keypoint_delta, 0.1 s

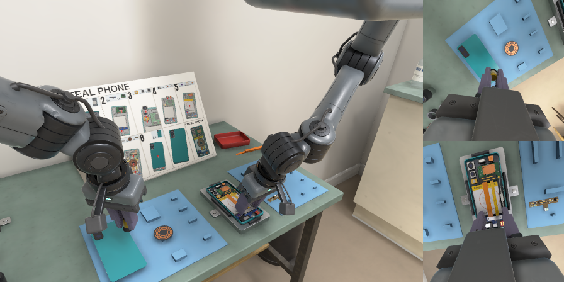R 111 487 572, -22 93 31, 82 0 57, 39. L -154 420 436, 5 96 26, 99 0 -17, 14. Base. Camera 521, 2 47 88, 100 -4 0

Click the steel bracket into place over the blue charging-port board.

R500500501 L500500500485500502514499497
